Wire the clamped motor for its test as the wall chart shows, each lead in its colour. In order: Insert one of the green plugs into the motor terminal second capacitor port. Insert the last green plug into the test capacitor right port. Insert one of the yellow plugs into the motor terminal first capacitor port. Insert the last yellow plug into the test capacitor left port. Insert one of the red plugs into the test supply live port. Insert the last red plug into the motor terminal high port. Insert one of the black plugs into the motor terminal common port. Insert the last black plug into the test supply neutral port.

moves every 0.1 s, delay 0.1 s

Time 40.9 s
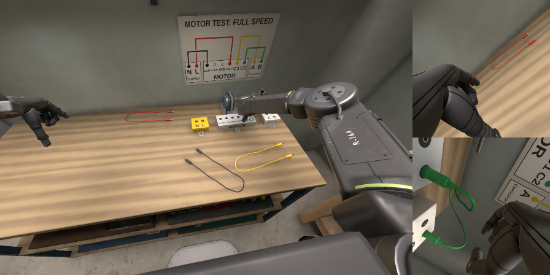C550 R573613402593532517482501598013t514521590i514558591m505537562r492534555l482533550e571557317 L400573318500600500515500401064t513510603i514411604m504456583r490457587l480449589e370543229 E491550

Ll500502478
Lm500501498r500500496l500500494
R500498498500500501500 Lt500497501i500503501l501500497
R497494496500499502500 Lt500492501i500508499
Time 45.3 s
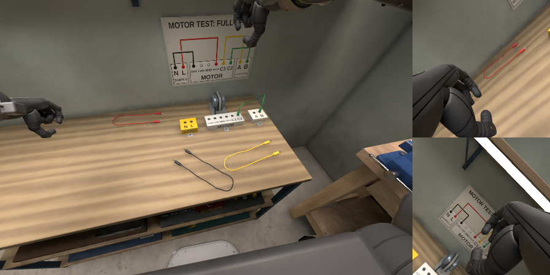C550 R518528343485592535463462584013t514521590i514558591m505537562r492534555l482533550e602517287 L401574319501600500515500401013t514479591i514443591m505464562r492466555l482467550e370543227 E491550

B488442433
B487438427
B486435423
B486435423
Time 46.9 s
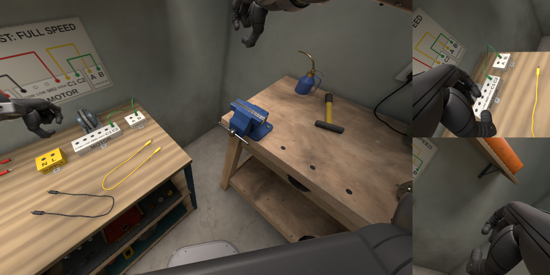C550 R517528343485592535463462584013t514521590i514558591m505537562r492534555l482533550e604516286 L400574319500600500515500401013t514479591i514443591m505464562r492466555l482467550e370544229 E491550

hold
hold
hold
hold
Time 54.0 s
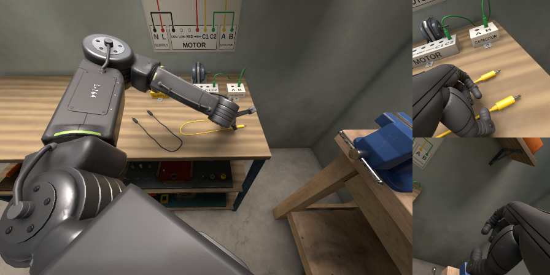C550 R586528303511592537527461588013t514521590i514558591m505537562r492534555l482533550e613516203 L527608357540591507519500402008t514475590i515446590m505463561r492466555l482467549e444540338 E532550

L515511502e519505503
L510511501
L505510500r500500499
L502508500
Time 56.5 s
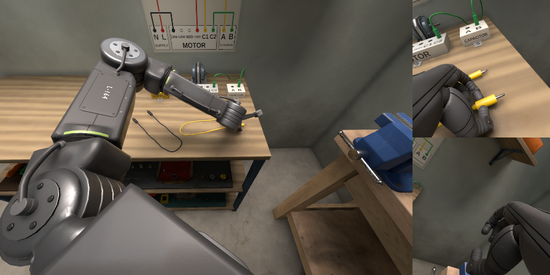C550 R586529303511592537527461588013t514521590i514558591m505537562r492534555l482533550e613516203 L532611358540591507518500402002t514472590i515452591m505463556r492467550l483467545e450542339 E532550

L500480499e499487497
Le501491498
Lt501495498m500499499r500499499l500499499
hold
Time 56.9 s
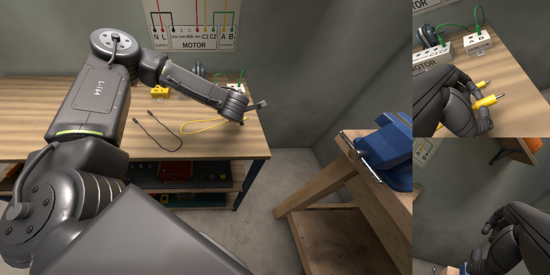C550 R586528303511592537527461588013t514521590i514558591m505537562r492534555l482533550e613516203 L533604358540591507518500402002t514472590i515452591m505463554r492466548l482466543e449537338 E532550

L499499499
hold
L498498501502501501500t501492497i501508496r499499500
L498495504503503502500t502488495i502511494
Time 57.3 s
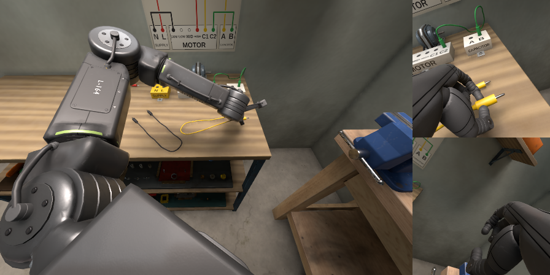C550 R586528303511592537527461588013t514521590i514558591m505537562r492534555l482533550e613516203 L533603358540591507518500402002t515472590i515452591m505462553r492465547l482465543e449537338 E532550

L496491508507507504500t502488494
L493485514511511507500t502488494i502512493
L490480519515515510500
L488476524518519513500
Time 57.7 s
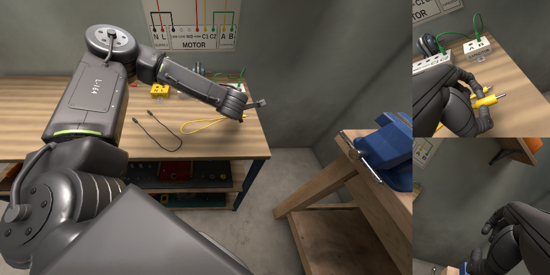C550 R586528303511592537527461588013t514521590i514558591m505537562r492534555l482533550e613516203 L532601360537592510512506401001t515471590i518453591m505462553r491464548l482465543e447536337 E532550

L487473527521522515500t503485492i502514491
L486471529522523515500t503482490i503516489r500500499
L485473529523524516500t503480488i504518487e473504495
L484476530523524516500t503478486i505520485e469511495
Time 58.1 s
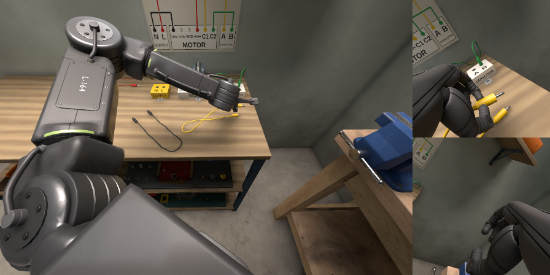C550 R586528303511592537527461588013t514521590i514558591m505537562r492534555l482533550e613516203 L527593369526594523486528405001t515471590i516453591m505462553r491464547l482465543e441532336 E532550

L484481531523524516500t504476484i506522483e469516495
L483487532524524516500t504475482i506523481e472519495
L483492532524524516500
L483495533524524516500e476517494
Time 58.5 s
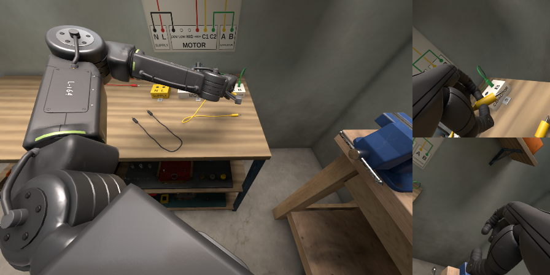C550 R586528303511592537527461588013t514521590i514558591m505537562r492534555l482533550e613516203 L522587380518589541456545422000t516471590i515453591m505462553r491464547l482465543e431536334 E532550

L482497533523524516500e479516494
L482498534523524515500
L482498534523524515500
L482498533523524515500
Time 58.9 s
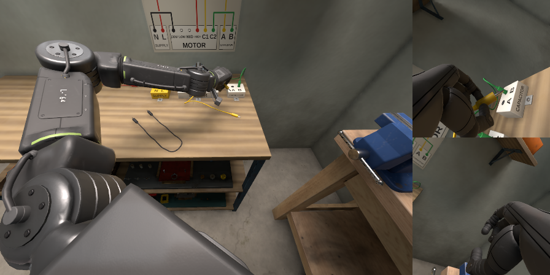C550 R586529303511592537527461588013t514521590i514558591m505537562r492534555l482533550e613516203 L517585392517579559429551451000t516470590i515453591m505462553r491464547l482465543e424542332 E532550

L482498533523524516500
L482498533523524516500
L482499533523524516500
L481499533523524516500
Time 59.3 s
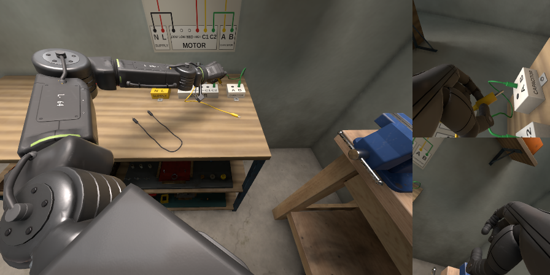C550 R586529303511592537527461588013t514521590i514558591m505537562r492534555l482533550e613516203 L512584404522565573412545486000t516470590i515453591m505462553r491464547l482465543e421545331 E532550

L481501533523524516500
L481502532522523516500
L483507528521522515500
L486513523520521514500
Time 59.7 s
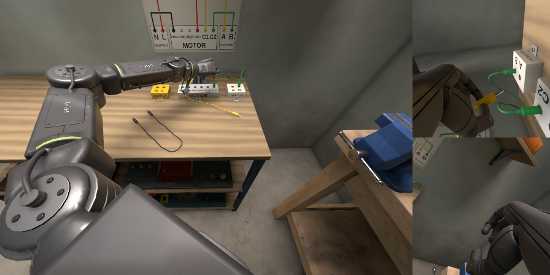C550 R586529303511592537527461588013t514521590i514558591m505537562r492534555l482533550e613516203 L506584415532550580406527521000t516470590i515453591m505462553r491464547l482465543e422553332 E532550

L490519516517518511500
L494524509514514509500
L497523504511510507500t502478484i505522481r500499500l500499500
L498519501508507505500t501482488i504519485m500499499r500499499
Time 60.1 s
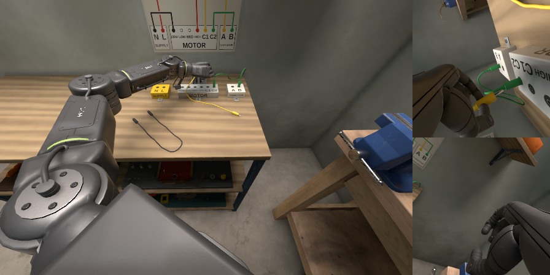C550 R586529303511592537527461588013t514521590i514558591m505537562r492534555l482533550e613516203 L503589422543539581411508544000t516470590i515453591m505462553r491464547l482465543e428560334 E532550

L499513499505505503500t500486492i503515490m500499498l500499499
Lt500489494i502513492
Lm500501500
Ll500500501
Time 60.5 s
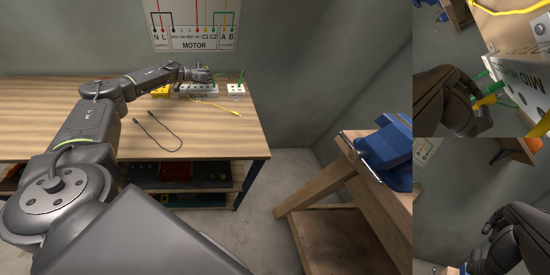C550 R586529303511592537527461588013t514521590i514558591m505537562r492534555l482533550e613516203 L502595422547535581414500551001t515471590i516453592m505461551r491463546l481464542e430563334 E532550

hold
hold
hold
hold
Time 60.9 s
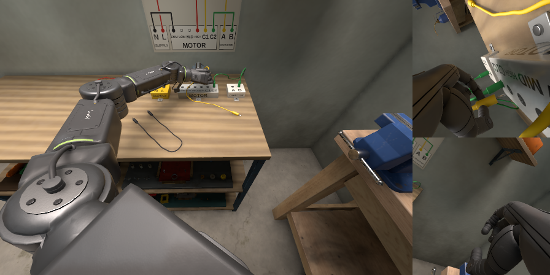C550 R586529303511592537527461588013t514521590i514558591m505537562r492534555l482533550e613516203 L502595422548535581414500551001t514472590i517453592m505463552r491463546l481464543e430564334 E532550

L501498499
hold
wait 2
L500500498498499500500t503487494i501512492m500500501r500500501l501501500
L500501498496499499500
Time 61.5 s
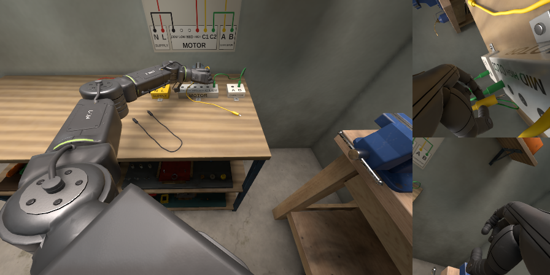C550 R586529303511592537527461588013t514521590i514558591m505537562r492534555l482533550e613516203 L503595423548535581414500551001t514472590i517453592m505463552r491463546l481464543e430563335 E532550

L499502498495498499500
L499503499494498498500
L499503499
L500504499
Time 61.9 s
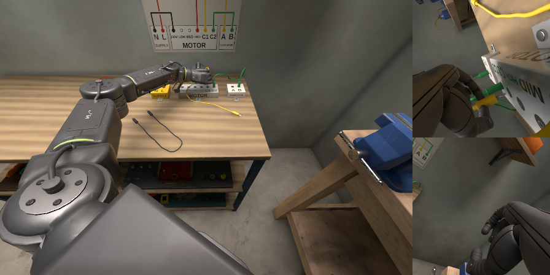C550 R586529303511592537527461588013t514521590i514558591m505537562r492534555l482533550e613516203 L502596422547539579413504549001t515472590i517453592m505463553r492464547l482465543e430563335 E532550

L500505499
L500505499
hold
Lt503486493i502513491
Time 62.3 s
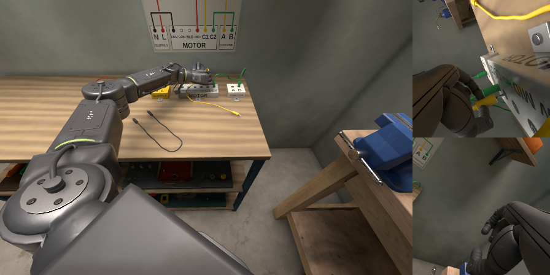C550 R586529303511592537527461588013t514521590i514558591m505537562r492534555l482533550e613516203 L502597422546540579413506548001t514471590i517453592m505463553r492464547l482465543e431564335 E532550

L500502499t504483491i503515489
Lt504481489i503517487
Lt505479486i505519485
Lt505477484i505521483
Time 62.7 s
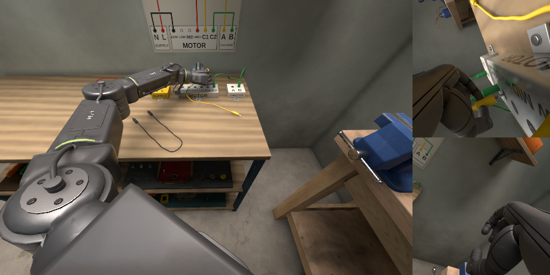C550 R586529303511592537527461588013t514521590i514558591m505537562r492534555l482533550e613516204 L502597423546540579413506548001t514471590i516453591m505463553r492464547l482465543e431564335 E532550

L500499499t506475482i506522480
L500494499
L500492498
Lt504477484i506521482
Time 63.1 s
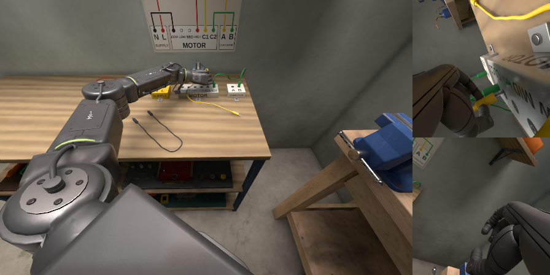C550 R586529303511592537527461588013t514521590i514558591m505537562r492534555l482533550e613516203 L502597422546540579413505548000t516471590i516453591m505463553r492464547l482465543e431564335 E532550

L500496498t502481489i504518487m500499499r500500499l500499499
L500500499t501485492i503515490m500499498r500499498
Lt501489495i503512493m500499499r500500499
L500501499
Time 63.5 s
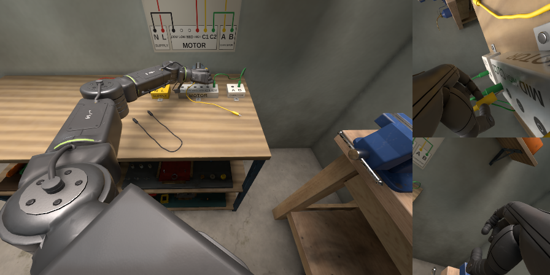C550 R586529303511592537527461588013t514521590i514558591m505537562r492534555l482533550e613516203 L502596422546540579413505548001t516471590i516453591m505462551r492463546l481464542e431563335 E532550

Lm500500501l500501501
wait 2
L500498500502501501500
L500497500504502503500
L500496501506503504500
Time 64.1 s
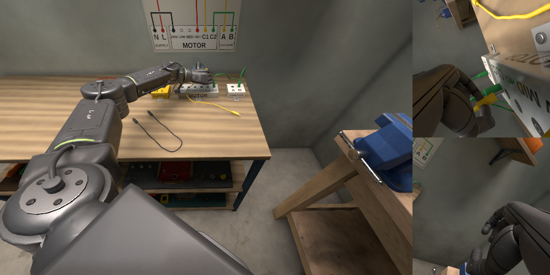C550 R586529303511592537527461588013t514521590i514558591m505537562r492534555l482533550e613516203 L502596422546540579413505549002t516472590i515453591m505461552r492464546l481465542e431564335 E532550

L500496501506503504500
hold
hold
L500499499501500501500t500487494r500500501
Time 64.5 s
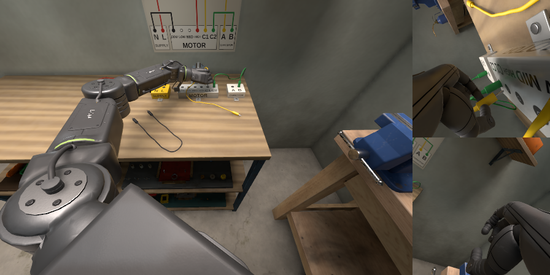C550 R586529303511592537527461588013t514521590i514558591m505537562r492534555l482533550e613516203 L502595423547537580414499551002t516472590i515453591m505461552r492464546l481465542e432563335 E532550

hold
hold
hold
L500499498501500500500
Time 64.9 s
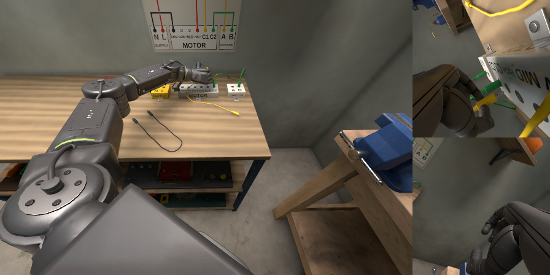C550 R586529303511592537527461588013t514521590i514558591m505537562r492534555l482533550e613516203 L502595423547537580414497551002t516472590i515453591m505461552r492464547l481465543e432563335 E532550

L501500497503501500500
L501500496504501500500
L501501496504501500500
L500502497
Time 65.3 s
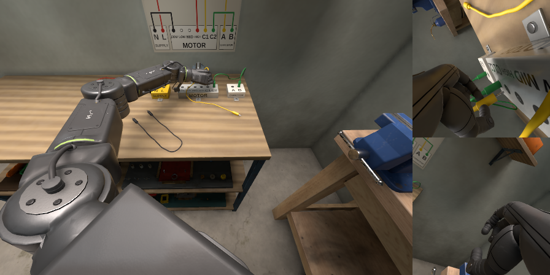C550 R586529303511592537527461588013t514521590i514558591m505537562r492534555l482533550e613516203 L503596423548535581415496552002t516472590i515453591m505461552r492464547l481465543e431563335 E532550

L500503498
L500505499
L500505499
hold
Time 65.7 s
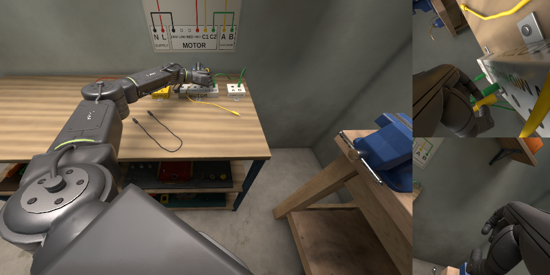C550 R586529303511592537527461588013t514521590i514558591m505537562r492534555l482533550e613516203 L503597422548533581415495552002t516472590i515453591m505461552r492464547l481465543e431564335 E532550

hold
hold
L500500499
hold
L500501499
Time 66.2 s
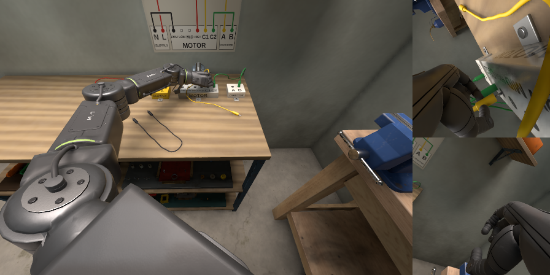C550 R586529303511592537527461588013t514521590i514558591m505537562r492534555l482533550e613516203 L503598423548533581415495552002t515472590i515453592m505461552r492464547l481465543e431565335 E532550

hold
Lt501486493i503513491
Lt502484491i504516489
Lt502481489i504518487
Lt503479487i505519484
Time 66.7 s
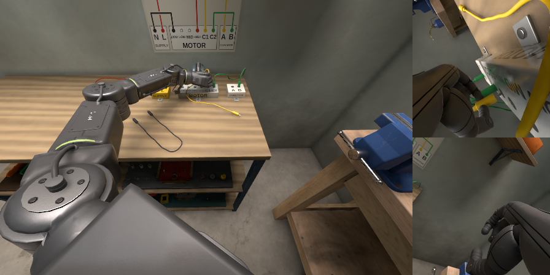C550 R586529303511592537527461588013t514521590i514558591m505537562r492534555l482533550e613516203 L503598423548533581415495552001t515471590i515453591m505461552r492464547l481465543e431565335 E532550

Lt504477485i506521482
Lt504475482i506523479
L499500499497500502500
L499501500494499504500
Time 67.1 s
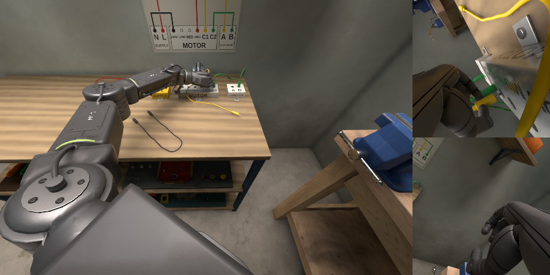C550 R586529303511592537527461588013t514521590i514558591m505537562r492534555l482533550e613516203 L503598423548533581415495552001t515471590i515453591m505461552r492464547l481465543e431565335 E532550

L499503500491499506500t504476483m500501500
L499505500490499506500
L498507501
L498510501
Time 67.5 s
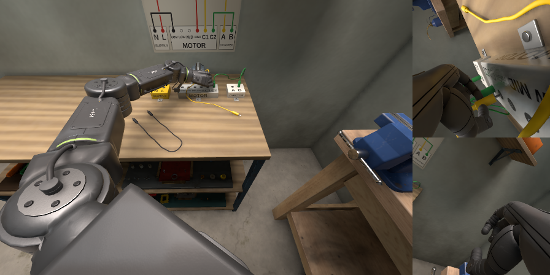C550 R586529303511592537527461588013t514521590i514558591m505537562r492534555l482533550e613516204 L502599423545543578415495552000t514470590i515453592m505462552r492464547l481465543e433563336 E532550

L498511501
L498513501
hold
hold
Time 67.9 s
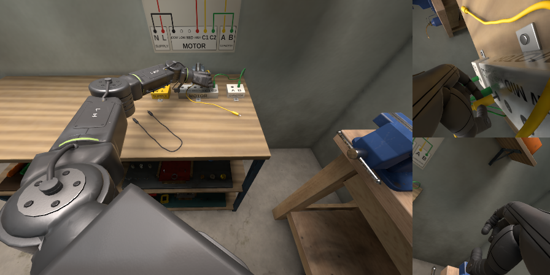C550 R586529303511592537527461588013t514521590i514558591m505537562r492534555l482533550e613517204 L502600424545545577415496552000t512470589i515452592m505462552r492464547l481465543e435563337 E532550

L498510501
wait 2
L498506501t506482488i505520486
L498502501t502493497i501508496
L498501501t500501500i500500501
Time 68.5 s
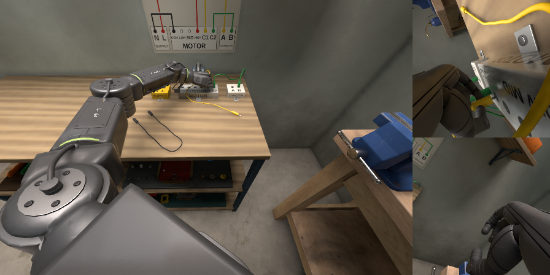C550 R586529304511592537527461588013t514521590i514558591m505537562r492534555l482533550e613517205 L502601424545545577415496552000t511470589i515452592m505462552r492464547l481465543e436563338 E532550

L498500501t500501500i500499500
L499497501t501502500i500499500
L500493499501499498500t501502500i500499499
L500489498502499496500t500503500i500497499
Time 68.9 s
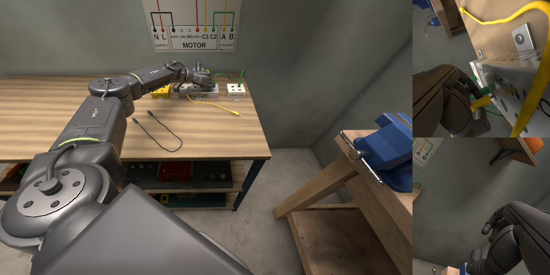C550 R586529303511592537527461588013t514521590i514558591m505537562r492534555l482533550e613516203 L502601423544546577415495552004t511472589i515449592m505462552r492464547l481465543e435563336 E532550

L500486497502498495500t500503500
L500487497502499495500t501501500m500500502r500501501l500500501
L500489498502499496500t504499501i500503500m500501510r500503509l501502507
L501493498t503497501i500505500l501502507
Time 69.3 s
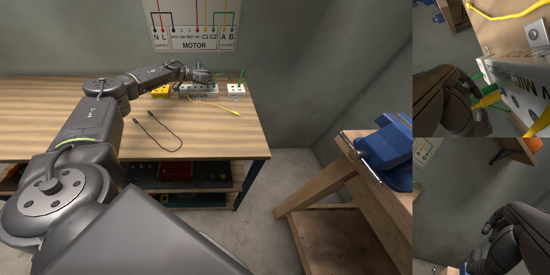C550 R586529303511592537527461588013t514521590i514558591m505537562r492534555l482533550e613516203 L502597423545542579414499550008t512475589i515447591m505463554r492464548l481465543e432562335 E532550

L501495498t502496501r500501506
Li501505500
L500499498i500505500
Lt500497500i500505500
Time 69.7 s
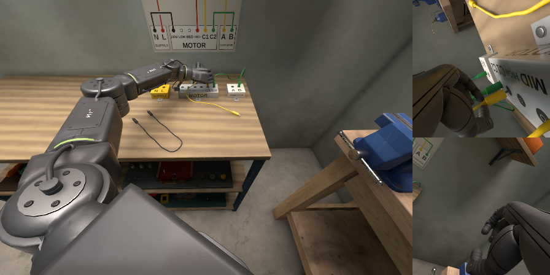C550 R586529303511592537527461588013t514521590i514558591m505537562r492534555l482533550e613516203 L502595423546541579413500550001t514471590i516453592m505464562r492467556l482467550e431562335 E532550

L500501499t500497500i500504500
L500501499t501499499i501502499
L500502499t501493496i501508495m500500498r500500498l500500499
L500504499t502488493i503512492m500500497l501500498
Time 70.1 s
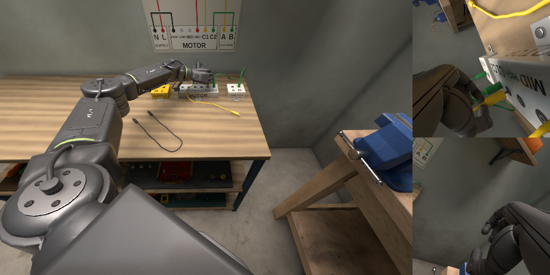C550 R586529303511592537527461588013t514521590i514558591m505537562r492534555l482533550e613516203 L502596423546540579413500550000t514470591i516455592m505464562r492466556l482467550e431562335 E532550

L499506499r500500497
L499509500t502488494m500500497l501500498
L499512500r500500498l500500498
L500513500m500500497r500500498l500500498
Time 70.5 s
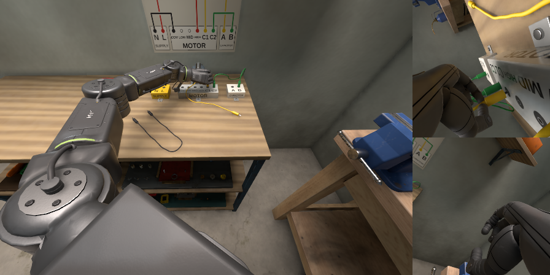C550 R586529303511592537527461588013t514521590i514558591m505537562r492534555l482533550e613517204 L502596423546540579413500550000t514469590i516456591m505463558r492467553l483467547e432563336 E532550

L499514500r500500498l500500498
hold
Lm500500498r500500498l500499498
hold
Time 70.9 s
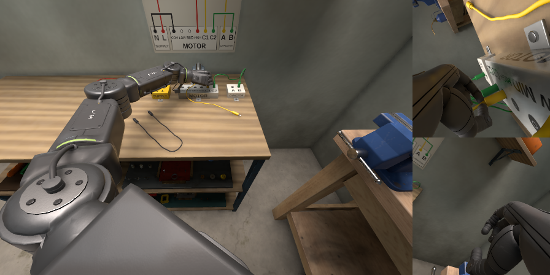C550 R586529304511592537527461588013t514521590i514558591m505537562r492534555l482533550e613517205 L502598424546540579413500550000t514469590i516456591m506463556r492467550l482467545e432564336 E532550

hold
R499500502 L499508501m500499498r500499499l500499499
L499505501
L499503501
L499500501t502489494r500499499
Lt501494496i501506496m500500502r500500501l500500501
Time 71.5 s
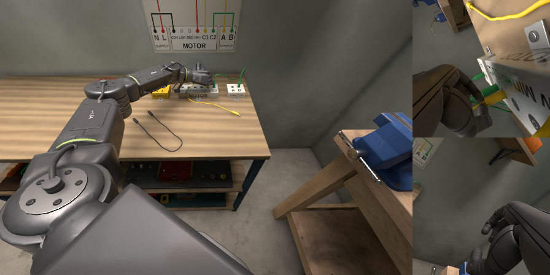C550 R586529304511592537527461588013t514521590i514558591m505537562r492534555l482533550e613517204 L502597423546540579413500550000t514469590i516456591m506462553r492466548l482465543e433564336 E532550

Lt500502500i499495500m500500505r500502503l501502502
Lt500509501i499488500m500501509r500501505l500501504
Lt500510502i498487501l500501503
Lt500508501
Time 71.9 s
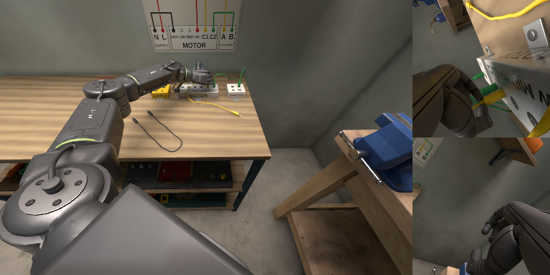C550 R586529303511592537527461588013t514521590i514558591m505537562r492534555l482533550e613516203 L502597423546541579413500550002t514472590i515450591m506463558r492467551l482467546e432563335 E532550

Lt500503500r500500502l500500501
Li500499500l500500501
L500499498i500501500l500500501
L498498495i500501500r499500501l500500502
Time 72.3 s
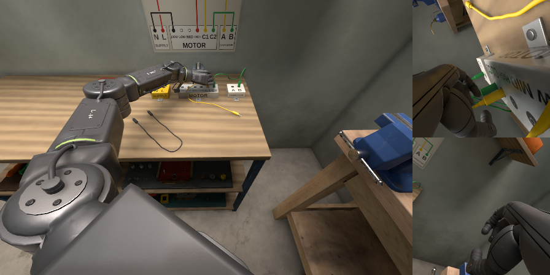C550 R586529303511592537527461588013t514521590i514558591m505537562r492534555l482533550e613516203 L502598423546541579413500550014t514479591i514442592m506463562r492467554l482467548e432563335 E532550

L496496491
L491489483
L487482476
L483472469
